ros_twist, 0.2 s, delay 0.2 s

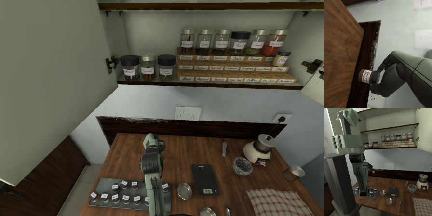R 501 222 391, 71 -28 -65, 36 93 0, 26, tips 20 25 148, 20 84 150, 8 54 76, -14 51 68. Base. Head 24 38. Camera 109 35 1004, 72 32 -62, 40 -92 0

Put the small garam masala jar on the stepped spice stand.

twist: {linear: {x: 0.116, y: -0.172, z: 0.129}, angular: {x: -0.02, y: -0.01, z: 0.07}}
gripper: {position: 0.011}
thumb: {thumb_x: 0.000, thumb_y: 0.000, thumb_z: 0.000}
index: {index_x: 0.000, index_y: 0.000, index_z: 0.000}
middle: {middle_x: 0.000, middle_y: 0.000, middle_z: 0.000}
ring: {ring_x: 0.000, ring_y: 0.000, ring_z: 0.000}
cmd_vel: {linear: {x: 0.000, y: 0.000}, angular: {z: 0.00}}
head: {pan: 0.00, tilt: 0.00}
